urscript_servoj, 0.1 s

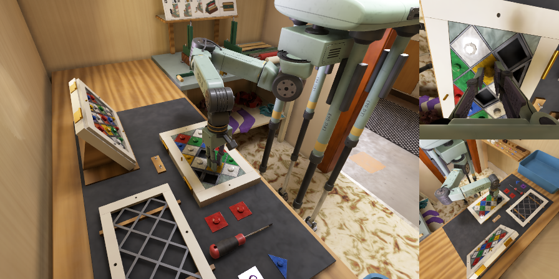R joints 54 100 -87 131 -80 86 -21, 578 78 58, 0 0 -100, 99 15 0, 20. Torso joints 618. Base. Camera 887 592 622, -38 -69 -61, -89 46 3
servoj([0.9359, 1.7528, -1.5114, 2.2817, -1.3931, 1.4995, -0.3730])
rq_move(213)
set_torso([0.618])
set_base([0.000, 0.000, 0.0000])

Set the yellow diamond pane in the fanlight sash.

servoj([0.9356, 1.7518, -1.5139, 2.2820, -1.3955, 1.4983, -0.3727])
rq_move(180)
